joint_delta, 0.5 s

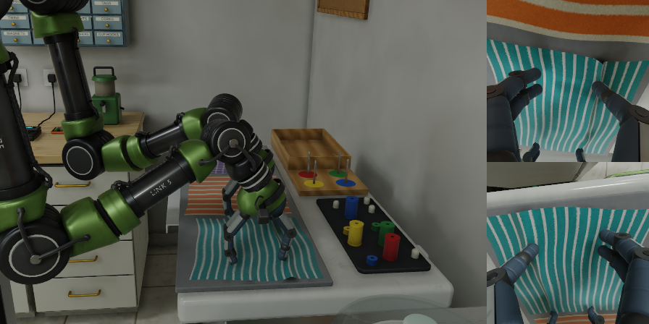R joints -20 0 117 -13 -81 -162, 485 -100 44, -3 0 -100, -100 1 3, 78, tips 0 -48 146, 12 48 147, -12 47 147. L joints -23 3 114 -13 -81 -160, 494 72 44, -3 0 -100, 100 -2 -3, 65, tips 0 41 145, 12 -42 147, -12 -41 146. Torso joints 629. Base. Camera 356 -886 513, 12 93 -34, 99 -12 2

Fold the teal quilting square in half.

R502496480500524504503t500499500i500501500m500501500 L502499477500525504505t500504500i500499500m500498500 B500500500
